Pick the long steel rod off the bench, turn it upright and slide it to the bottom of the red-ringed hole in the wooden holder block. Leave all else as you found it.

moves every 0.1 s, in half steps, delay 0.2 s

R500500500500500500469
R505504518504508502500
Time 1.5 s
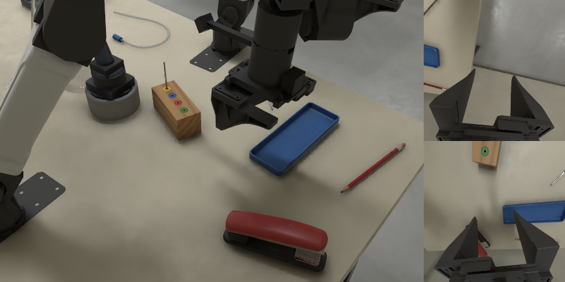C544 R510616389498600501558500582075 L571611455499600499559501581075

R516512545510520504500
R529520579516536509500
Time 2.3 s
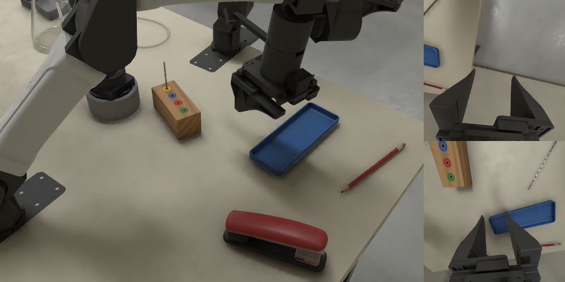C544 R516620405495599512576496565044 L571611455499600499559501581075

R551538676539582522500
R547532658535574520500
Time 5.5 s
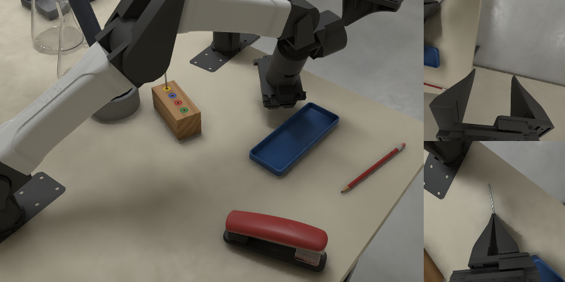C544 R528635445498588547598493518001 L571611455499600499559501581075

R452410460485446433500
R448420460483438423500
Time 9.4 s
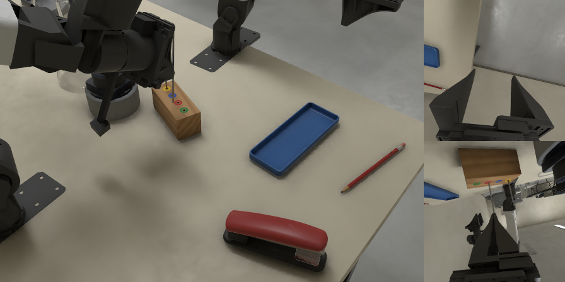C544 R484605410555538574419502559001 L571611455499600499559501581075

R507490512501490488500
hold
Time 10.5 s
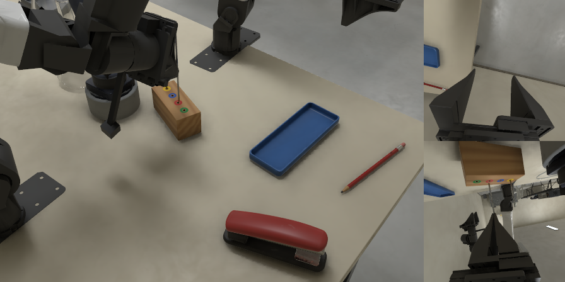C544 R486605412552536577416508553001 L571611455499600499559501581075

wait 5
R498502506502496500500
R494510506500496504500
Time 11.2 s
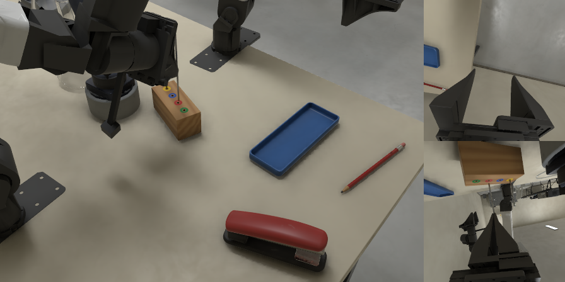C544 R485605412552536578415507553001 L571611455499600499559501581075

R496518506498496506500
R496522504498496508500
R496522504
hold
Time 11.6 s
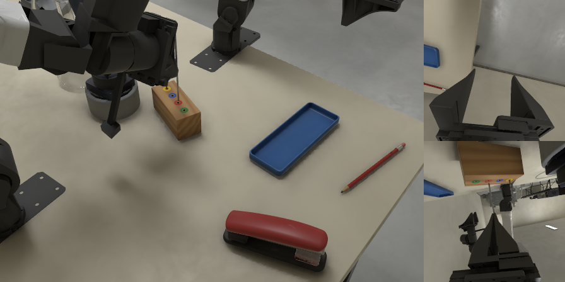C544 R485605412551536578415507553001 L571611455499600499559501581075

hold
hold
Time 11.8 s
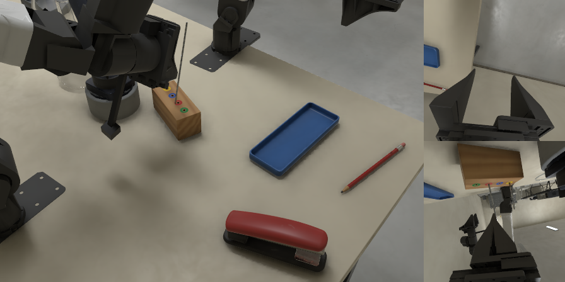C544 R485607412551538578415506553000 L571611455499600499559501581075

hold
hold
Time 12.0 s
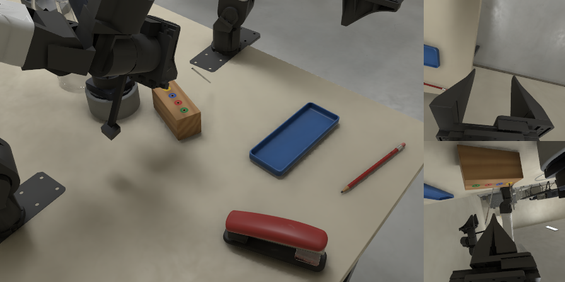C544 R485607412550538578415506552000 L571611455499600499559501581075

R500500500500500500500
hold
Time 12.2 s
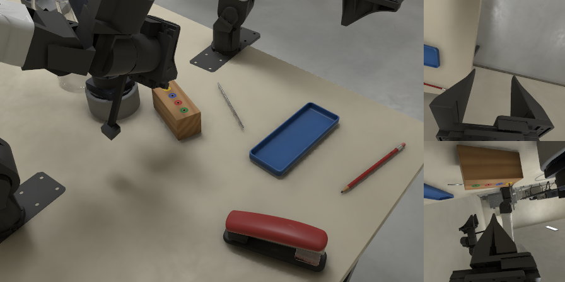C544 R485607412550538578415506552000 L571611455499600499559501581075

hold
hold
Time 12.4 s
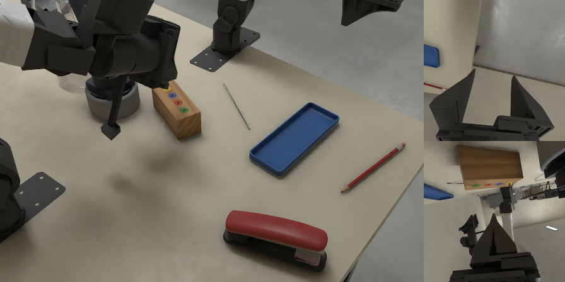C544 R485607412550538578415506552000 L571611455499600499559501581075

hold
R506502506503512514540
R513506513505526530540
R525508519508542550536
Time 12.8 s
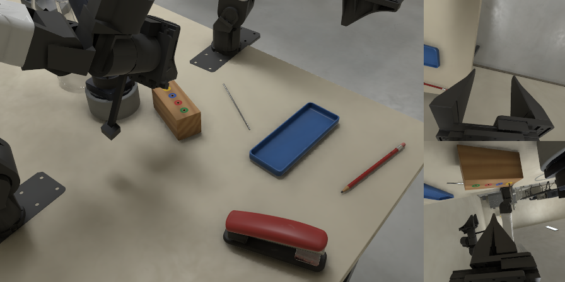C544 R485607412550538578415506552000 L571611455499600499559501581075

R535506525511556567500
R545502528513568577500
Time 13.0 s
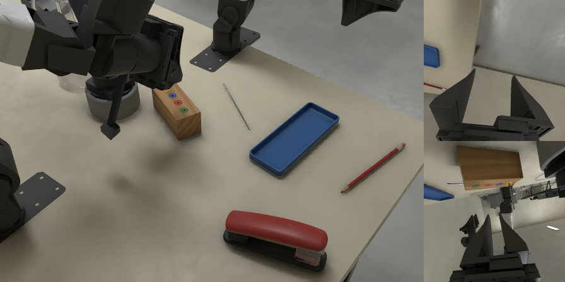C544 R485607412551539577416504554030 L571611455499600499559501581075

R547506526514576585500
R543516522514580591500
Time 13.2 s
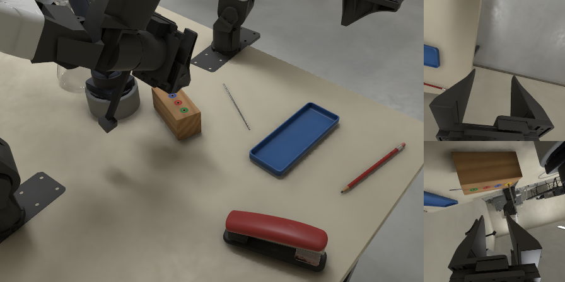C544 R487608414552544574420494560044 L571611455499600499559501581075

R539526522512582595500
R535534520512582597500
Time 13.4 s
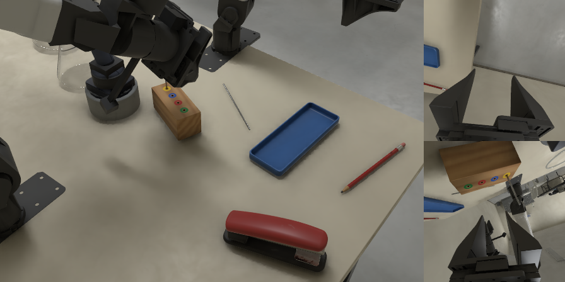C544 R490607416554548570427484567044 L571611455499600499559501581075

R531538519512584597500
R529542519512584597500
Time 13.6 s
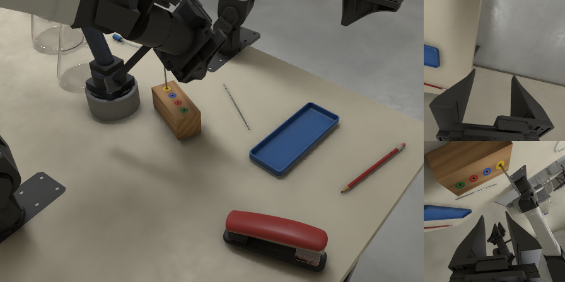C544 R495607419555557562446467578044 L571611455499600499559501581075

R527544517510584599500
R525546515510584599500
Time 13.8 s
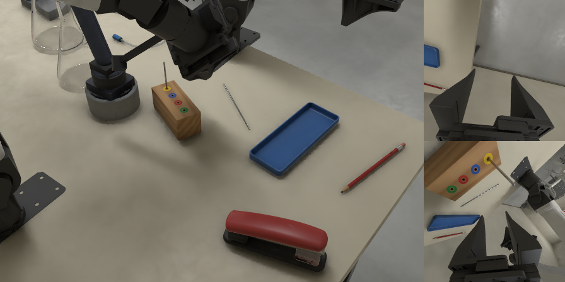C544 R498609421552565555466456583044 L571611455499600499559501581075

R525546513510584599500
R524548509510586599500
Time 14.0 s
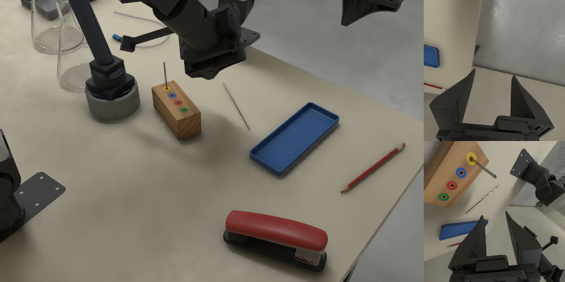C544 R500610422549571551482451585044 L571611455499600499559501581075

R522550509510584599500
R517550515512584601500
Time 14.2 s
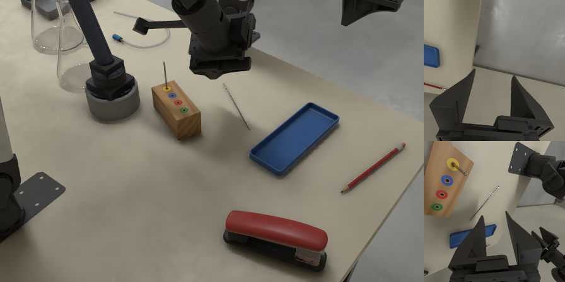C544 R503613425540580545511447584044 L571611455499600499559501581075

R515550519514582601500
R513548521514582599500
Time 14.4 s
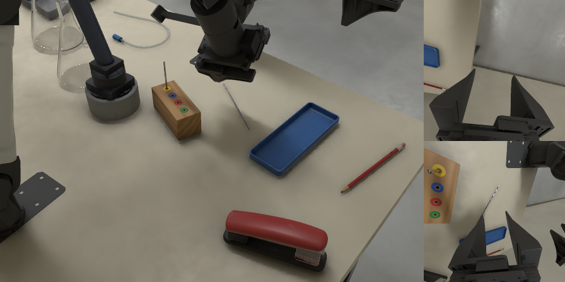C544 R506616425532586540534450579044 L571611455499600499559501581075

R513544521514578595500
R509536518510570585500
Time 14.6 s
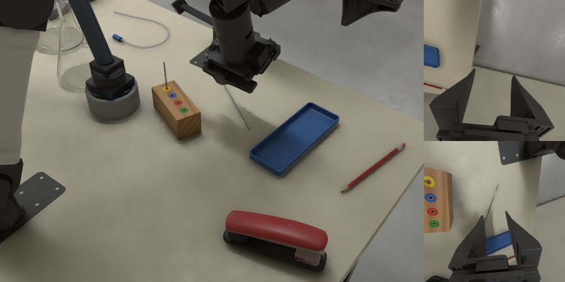C544 R508619427522590538555456571044 L571611455499600499559501581075

R507526518509560570500
R501516514508544554500
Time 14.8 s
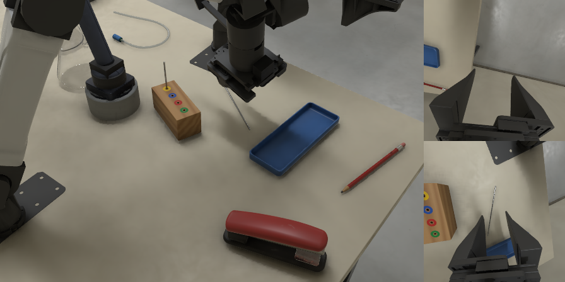C544 R510623428511592538573466560044 L571611455499600499559501581075

hold
hold
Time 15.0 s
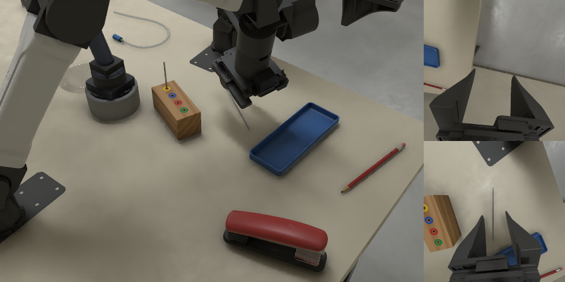C544 R511625429502592539584478549044 L571611455499600499559501581075

hold
hold
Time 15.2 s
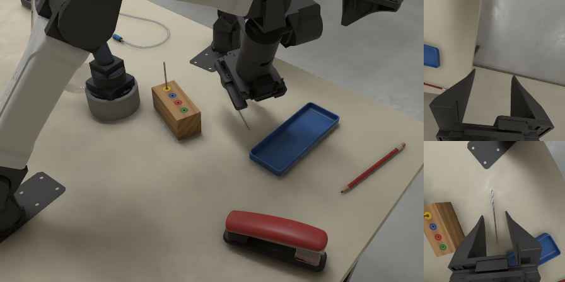C544 R511626430496592540590486542044 L571611455499600499559501581075

hold
hold
